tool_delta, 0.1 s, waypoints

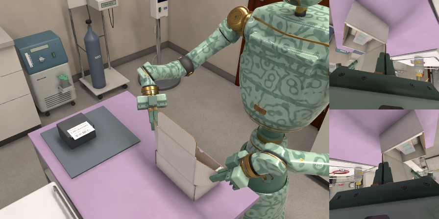R -44 756 843, 12 70 -71, 98 2 18, 2. L 152 756 605, -67 69 27, -38 -2 -92, 2. Base. Camera 911, 0 62 78, 100 1 0

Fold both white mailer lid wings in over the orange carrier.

R500519503524498520498 L501480503477498480498 B500500500
